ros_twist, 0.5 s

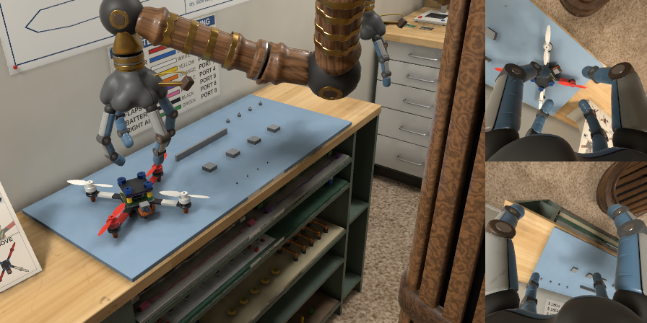R 602 -354 1061, 0 0 -100, 0 100 0, 195, tips 0 -110 179, 109 0 179, 0 109 179, -109 0 179. L 494 385 1086, 0 -1 -100, -99 -17 0, 90, tips 0 55 179, 54 0 179, 0 -54 179, -55 0 179. Base. Camera -449 736 1598, 73 -47 -49, -55 -83 -3

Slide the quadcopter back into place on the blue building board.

right_twist: {linear: {x: 0.000, y: 0.000, z: 0.000}, angular: {x: 0.00, y: 0.00, z: 0.00}}
right_gripper: {position: 0.195}
right_thumb: {thumb_x: 0.000, thumb_y: 0.000, thumb_z: 0.000}
right_index: {index_x: 0.000, index_y: 0.000, index_z: 0.000}
right_middle: {middle_x: 0.000, middle_y: 0.000, middle_z: 0.000}
right_ring: {ring_x: 0.000, ring_y: 0.000, ring_z: 0.000}
left_twist: {linear: {x: 0.048, y: -0.003, z: -0.049}, angular: {x: 0.00, y: 0.00, z: -0.13}}
left_gripper: {position: 0.061}
left_thumb: {thumb_x: 0.000, thumb_y: -0.032, thumb_z: 0.000}
left_index: {index_x: -0.031, index_y: 0.000, index_z: 0.000}
left_middle: {middle_x: 0.001, middle_y: 0.031, middle_z: 0.000}
left_ring: {ring_x: 0.031, ring_y: 0.000, ring_z: 0.000}
cmd_vel: {linear: {x: 0.000, y: 0.000}, angular: {z: 0.000}}
